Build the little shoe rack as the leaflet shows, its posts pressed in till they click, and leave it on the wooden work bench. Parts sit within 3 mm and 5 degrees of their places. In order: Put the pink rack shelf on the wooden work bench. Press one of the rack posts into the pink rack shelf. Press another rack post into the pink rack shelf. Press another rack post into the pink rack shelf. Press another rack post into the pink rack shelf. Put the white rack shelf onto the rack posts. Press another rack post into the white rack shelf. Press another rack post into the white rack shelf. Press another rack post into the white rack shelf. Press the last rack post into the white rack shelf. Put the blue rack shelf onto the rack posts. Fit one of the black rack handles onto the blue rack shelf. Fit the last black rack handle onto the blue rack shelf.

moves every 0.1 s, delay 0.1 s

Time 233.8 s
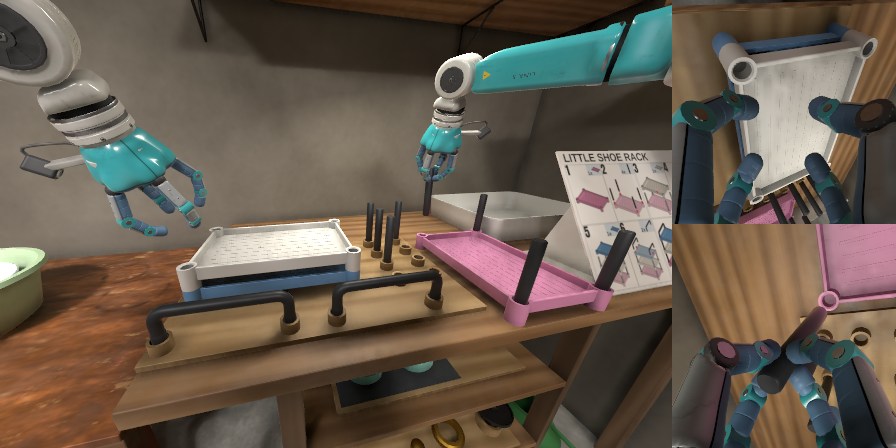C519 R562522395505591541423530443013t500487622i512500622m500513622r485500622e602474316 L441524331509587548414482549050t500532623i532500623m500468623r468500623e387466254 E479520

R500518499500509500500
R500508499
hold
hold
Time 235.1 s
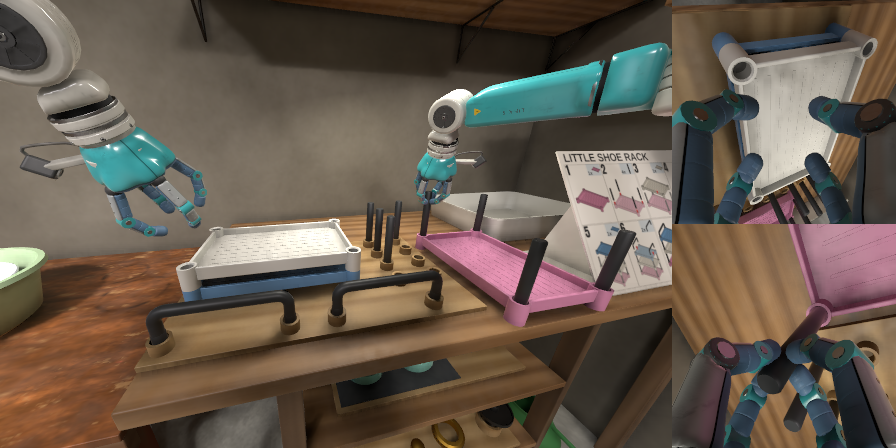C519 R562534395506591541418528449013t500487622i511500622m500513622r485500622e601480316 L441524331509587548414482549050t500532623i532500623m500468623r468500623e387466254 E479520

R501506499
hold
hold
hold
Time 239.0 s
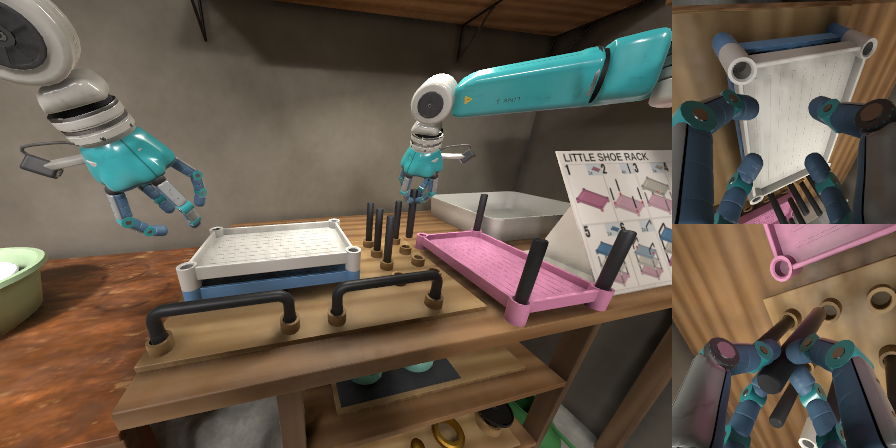C519 R547531382506591541418528449013t500487622i511500622m500513622r485500622e600477316 L441524331509587548414482549050t500532623i532500623m500468623r468500623e387466254 E479520

R498500497
hold
hold
R501504500500501499500
R501509501
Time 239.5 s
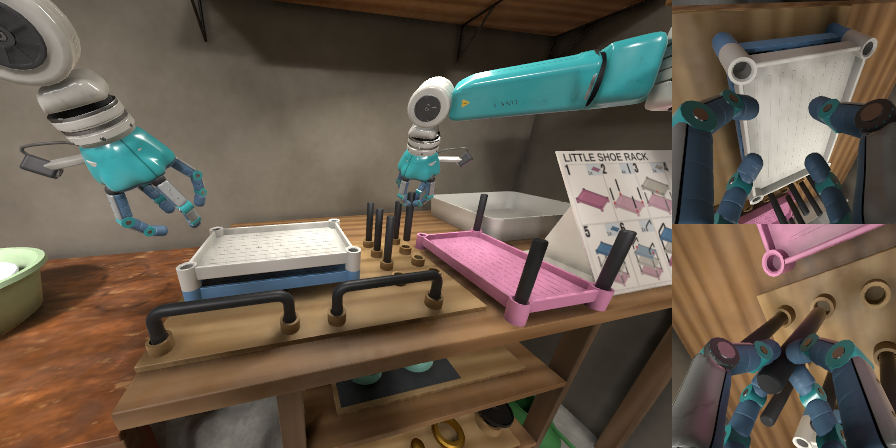C519 R547531382506591541418528449013t500487622i511500622m500513622r485500622e600478317 L441524331509587548414482549050t500532623i532500623m500468623r468500623e387466254 E479520

R501510500500500499500
R500508499
R500508499
R500508499
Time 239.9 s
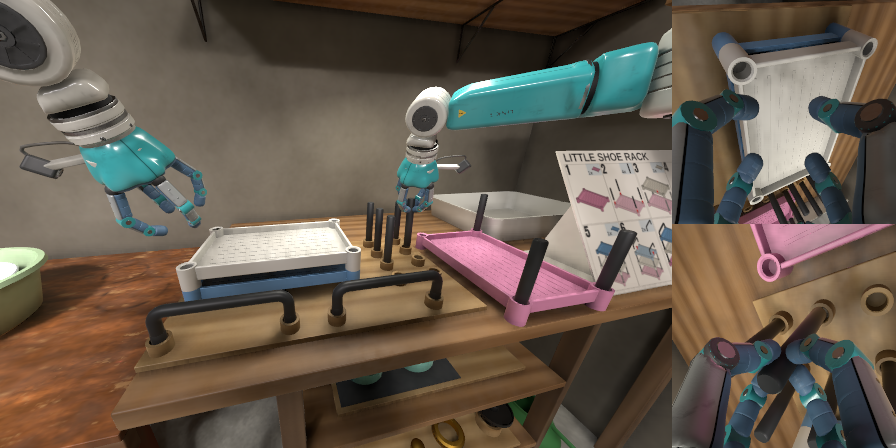C519 R547536382508591540419529450013t500487622i511500622m500513622r485500622e599480317 L441524331509587548414482549050t500532623i532500623m500468623r468500623e387466254 E479520

R500508499
R501507499
R501504499
hold
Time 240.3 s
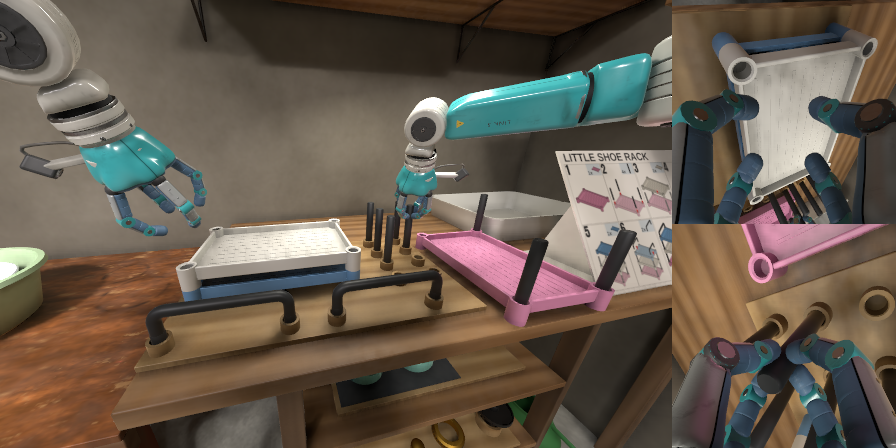C519 R547540382508591540419529450013t500487622i511500622m500513622r485500622e599482317 L441524331509587548414482549050t500532623i532500623m500468623r468500623e387466254 E479520

hold
hold
Rt500509495i486500492m500486492r514500493
R500499500t500499500i499500500m500499500r501500500
Rt500498500i501500500m500501500r499500500
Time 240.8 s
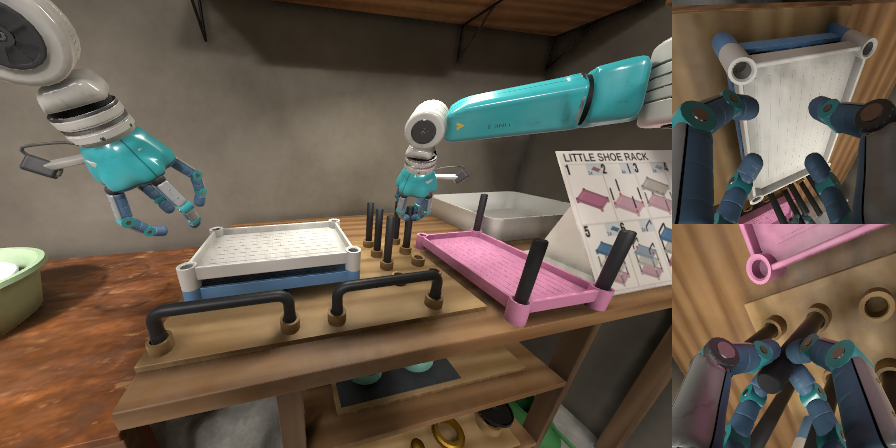C519 R547540382508591541419529450014t500487622i512500622m500514622r484500622e599482317 L441524331509587548414482549050t500532623i532500623m500468623r468500623e387466254 E479520

R500498499t500497500i503500500m500503500r498500500
R500491498t500497500i503500500m500503500r497500500
R498482497t500492500i510500500m500508500r492500500
R494475493t500489501i513500501m500511501r489500501
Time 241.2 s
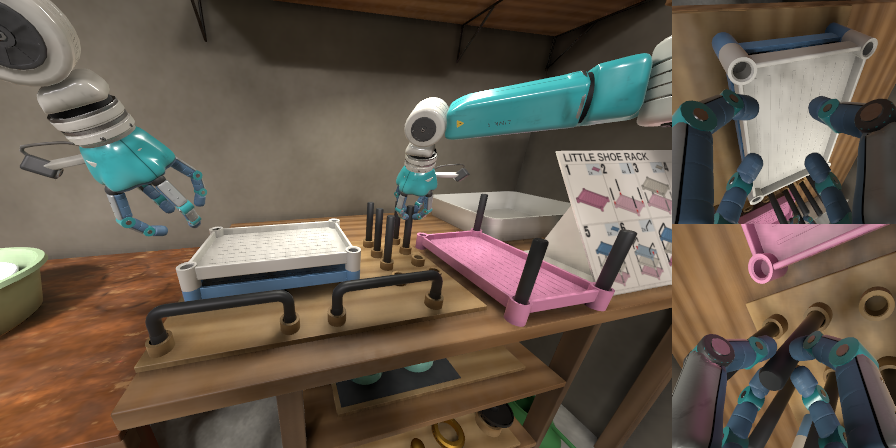C519 R546537381508591541419529450022t500482623i516500622m500518622r481500622e599480317 L441524331509587548414482549050t500532623i532500623m500468623r468500623e387466254 E479520

R489475487502499500500r492500501
R485479483507496499500
R482483479511493499500
R480487476513492499500
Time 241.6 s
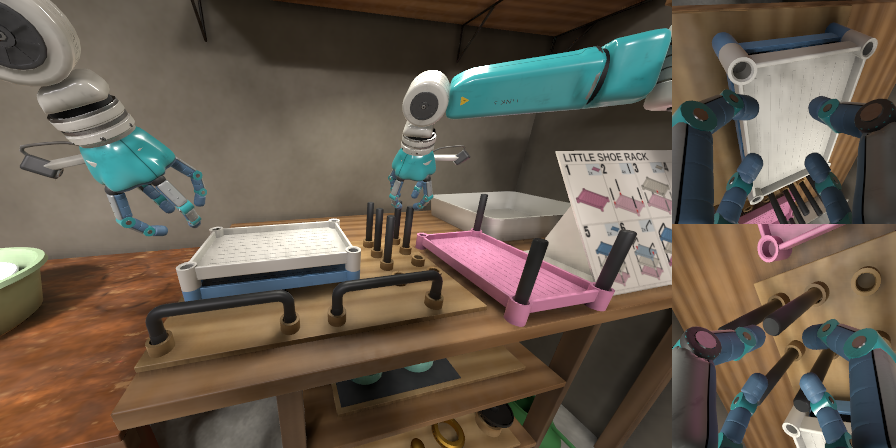C519 R540528375506587549422534448040t500473623i527500623m500527623r473500623e600477316 L441524331509587548414482549050t500532623i532500623m500468623r468500623e387466254 E479520

R478490475513492498500e500498500
R480494478511493498500e496498502
R484496482508495499500
R489501486504498500500
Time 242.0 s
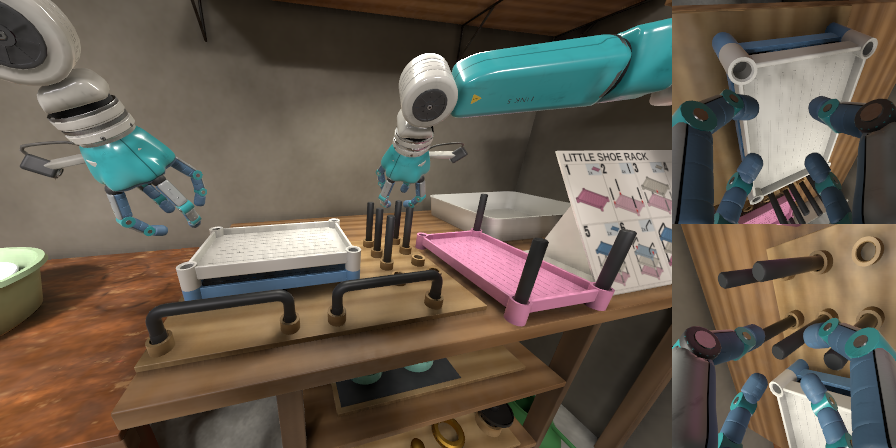C519 R532525366502578563428545447041t500473623i527500623m500527623r473500623e600476317 L441524331509587548414482549050t500532623i532500623m500468623r468500623e387466254 E479520

R492503490
R496503495
hold
hold
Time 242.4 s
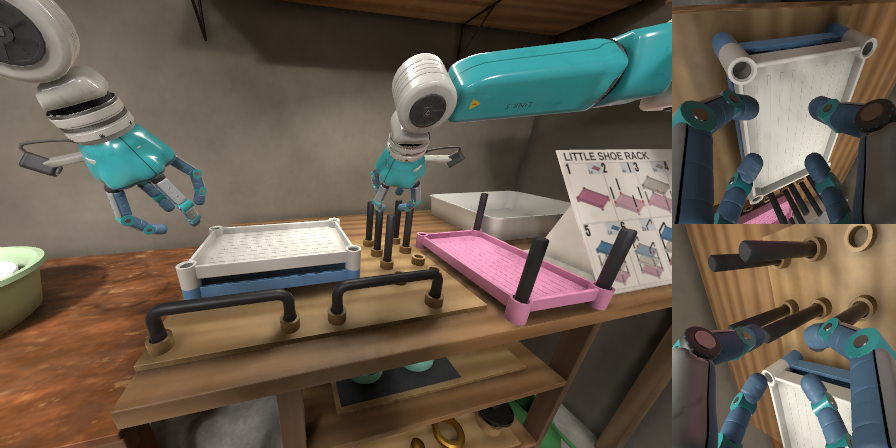C519 R529526364502577563428545447041t500473623i527500623m500527623r473500623e598477317 L441524331509587548414482549050t500532623i532500623m500468623r468500623e386466254 E479520

hold
R500507499t500506500i495500500m500495500r505500500
R500516498
R500523498t500506500i495500500m500495500r505500500
R501523498t500506500i495500500m500495500r505500500
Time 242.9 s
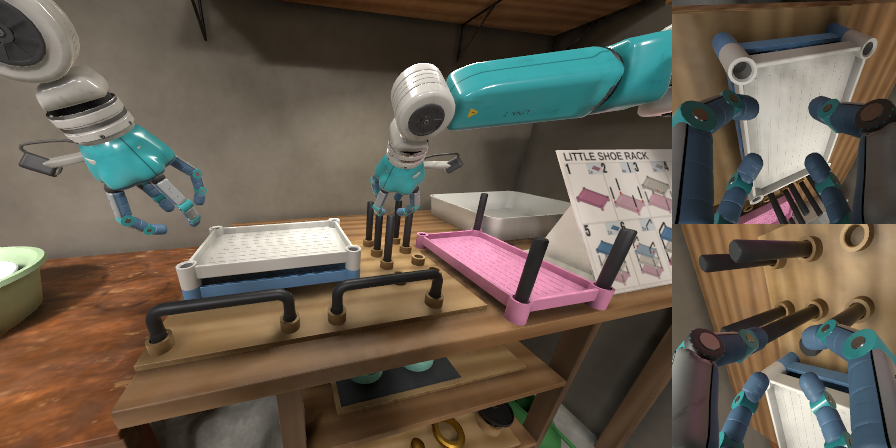C519 R529531363501577563428545447033t500478624i524500623m500524623r476500623e598481317 L441524331509587548414482549050t500532623i532500623m500468623r468500623e386466254 E479520

R501519498t500506500i495500500m500495500r505500500
R500514498t500506500i495500500m500495500r505500500
R500507498t500506500i495500500m500495500r505500500
Rt500506500i494500500m500495500r505500500
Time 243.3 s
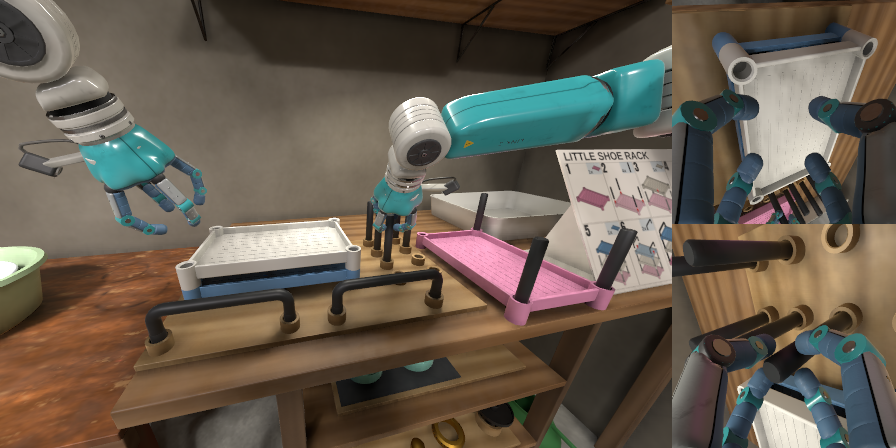C519 R529539363502577563428545447021t500484624i519500623m500519623r481500623e598485317 L441524331509587548414482549050t500532623i532500623m500468623r468500623e386466254 E479520

Ri494500500m500499500r505500500
Rt500500499i499500499r506500499
Rt500504498i495500498m500495498r504500498
R500498500t500508496i490500495m500488495r509500495
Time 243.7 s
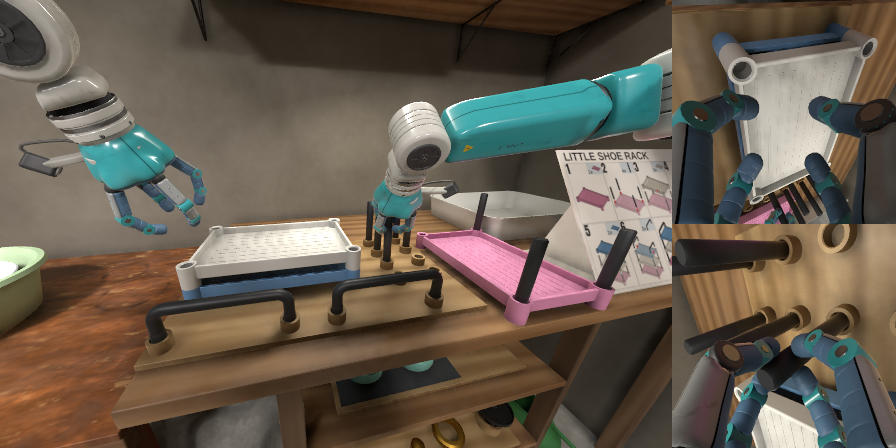C519 R529539363501577563428545447019t500486624i517500624m500518624r485500624e598485317 L441524331509587548414482549050t500532623i532500623m500468623r468500623e386466254 E479520

R500494500t500512494i484500492m500483492r513500493
R500488499t500513493i483500491m500483491r514500492
R500481499498500500500t500512494
R500476500494500500500m500483492e502482501
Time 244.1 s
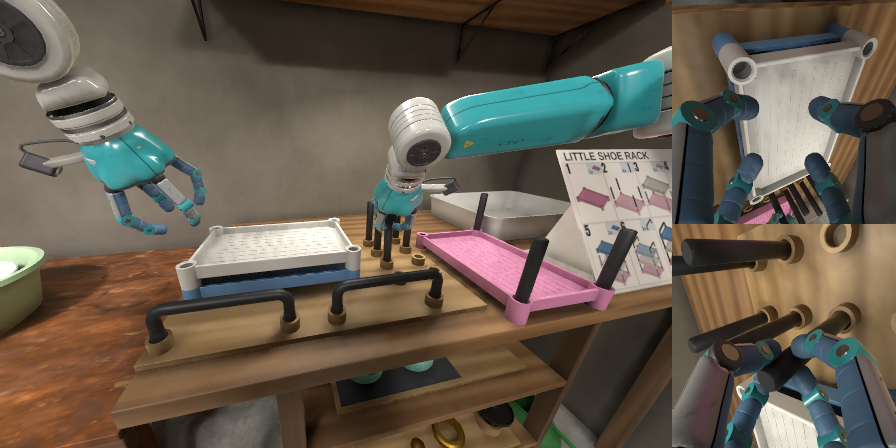C519 R529536363502578563428544447015t500488623i516500623m500517623r486500623e598483317 L441524331509587548414482549050t500532623i532500623m500468623r468500623e386466254 E479520

R501474501490500500500i483500491r513500493
R501475501487500500500t500507496i488500494m501487494r507500496
R500483500491500501500m501487494r507500497
Rm501487494
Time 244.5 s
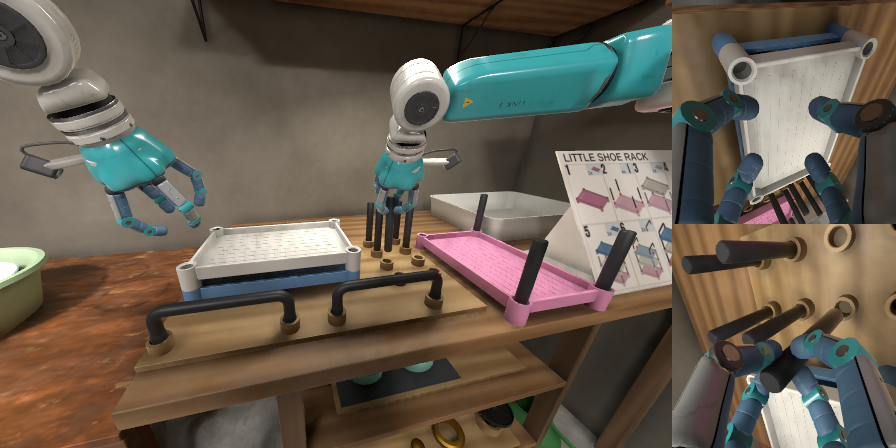C519 R529527363501586551428536441015t500488623i516500623m500517623r487500622e597476318 L441524331509587548414482549050t500532623i532500623m500468623r468500623e387466254 E479520

R501498498499500500500m501487494
R501499499
hold
R500498499t500509496i486501493m501485493r511501495
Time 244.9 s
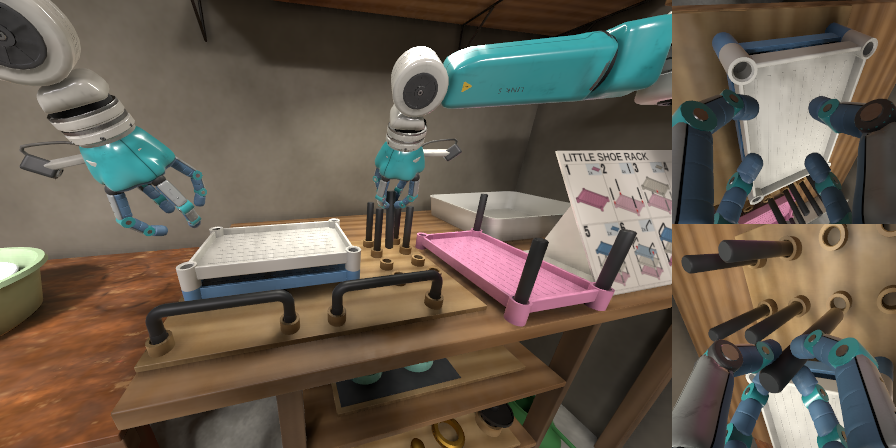C519 R529526363501587549428535440015t500488623i516500623m500517623r486500622e597476318 L441524331509587548414482549050t500532623i532500623m500468623r468500623e387466254 E479520

R500490499500499500500t500514493i479501488m501479488r517501491
R500480499t500515492i478501487m501478487r518501490
R501468499500498500500i478501487m501477487r517501490
R502460500500498500500i478501487m501477487r517501491
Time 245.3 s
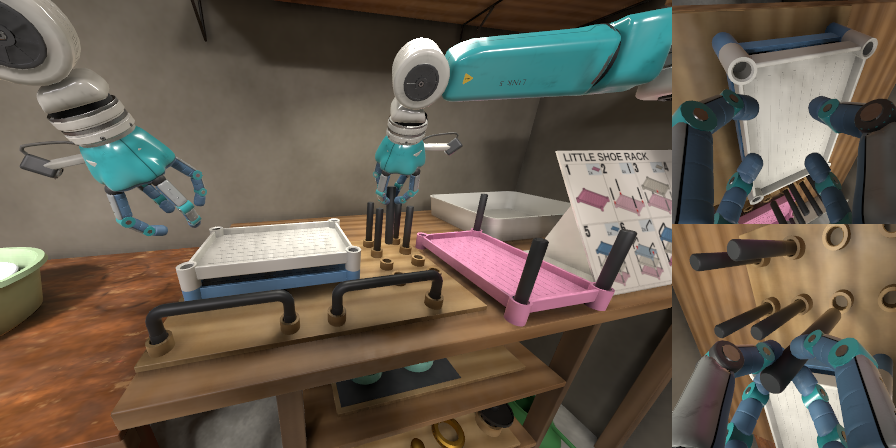C519 R529521363500587549429535439014t500489623i515500623m500517623r488500622e598473317 L441524331509587548414482549050t500532623i532500623m500468623r468500623e387466254 E479520

R505460503500498500500i478501487m501477487r516501491
R509465508500497500500i478501487m501477487r516501491
R515473514499495500500i478501487m502477487r516501491
R520480518499493501500i478501487m502477487r516501491
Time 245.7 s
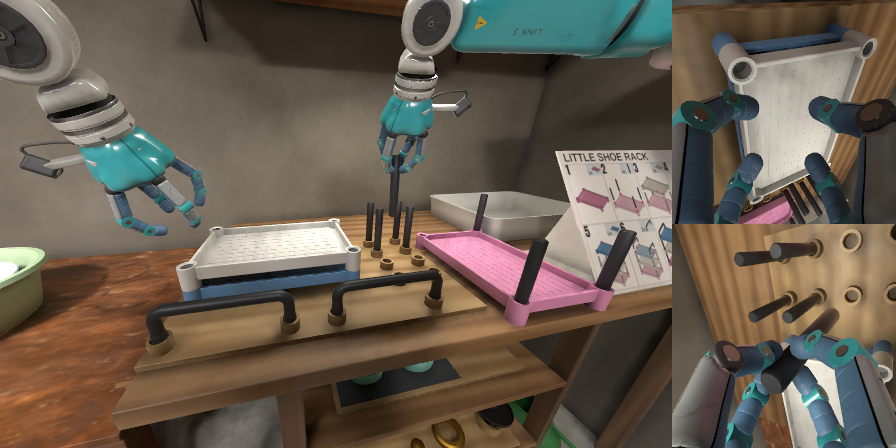C519 R532506366499587549431535436014t500489623i515500623m500517623r488500622e601466316 L441524331509587548414482549050t500532623i532500623m500468623r468500623e387466254 E479520

R526487524499491501500i478501487m502477486r516501491
R531493530499490501500i478501487m502477486r516501491
R534498533499490501500i478501487m502477486r516501491e514498492
R536499535500490500500i478501487m502477486r516501491
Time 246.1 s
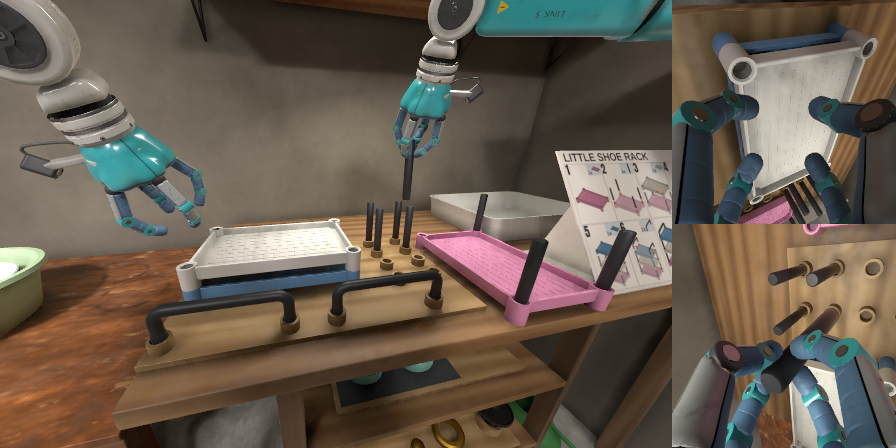C519 R543502377491588547440533427014t500489623i515500623m500517623r488500622e607465312 L441524331509587548414482549050t500532623i532500623m500468623r468500623e387466254 E479520

R534501532500490500500i478501486m502477486r516501491
R529505527499490501500t501513492i478501486m502477486r516502491
R524512522500493501500t501513492i478502486m502477486r516502491
R519519518500496500500t501513492i478502486m503477486r516502491
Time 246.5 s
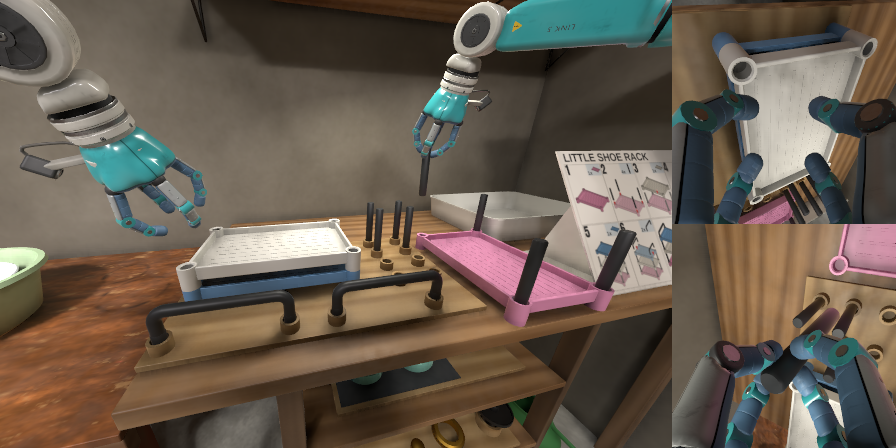C519 R557504391484588544450532419014t500489623i515500623m500517623r488500622e609467311 L441524331509587548414482549050t500532623i532500623m500468623r468500623e387466254 E479520

R513527512500498499500i478502486m503477486r516502491
R508532507t501513493i478502487m503477486r516502491
R504535503t501513493i478502487m503476486r516502492
R502533500t501513493i477502487m503476486r516502492
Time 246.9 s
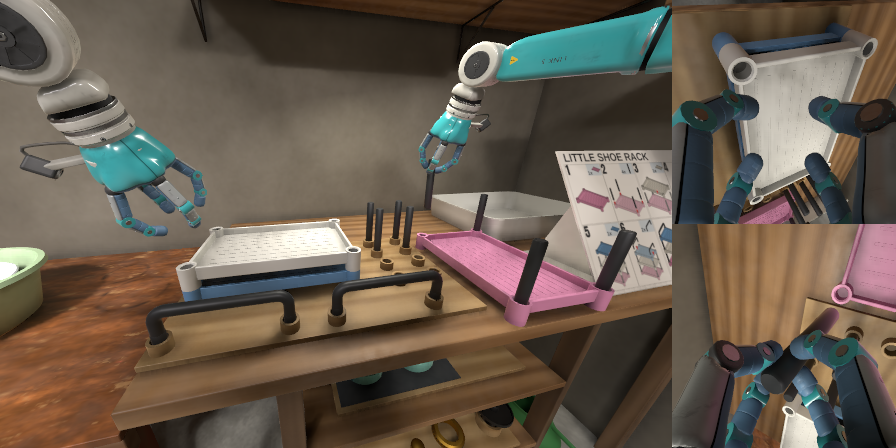C519 R562516396484588544453532418014t500489623i515500623m500517623r488500622e609473312 L441524331509587548414482549050t500532623i532500623m500468623r468500623e387466254 E479520

R500525499t501513493i477502487m503476486r515502492
R500517499t501513493i477502486m503476486r515502491
R500508499t501513493i477502486m503476486r515502492
R501501499t501513493i477502486m503476486r515502492
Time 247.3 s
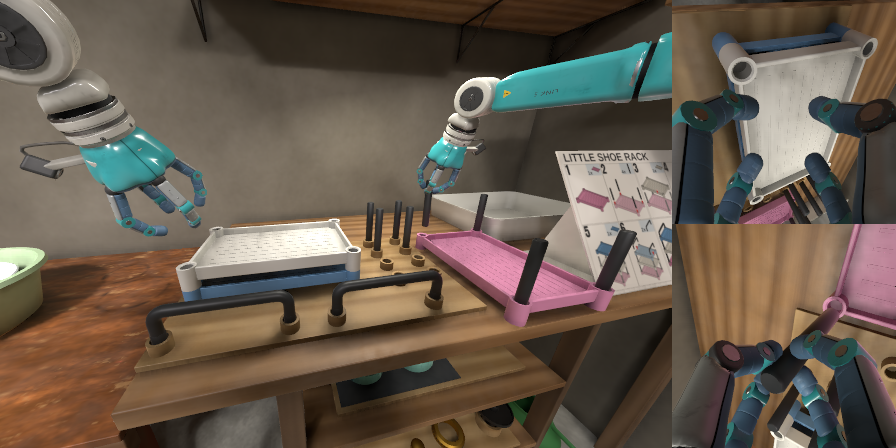C519 R562527396484588544453532418014t500489623i515500623m500517623r488500622e609477312 L441524331509587548414482549050t500532623i532500623m500468623r468500623e387466254 E479520

Rt501513493i477502486m503476486r515502492
Rt501513493i477502486m503476486r515502492
R500499499t501513493i477502486m503476486r515502492
R500503499502500500500t501513493i477502485m503476485r515502492
R501508498504500501500t501513493i477502485m503476485r515502492
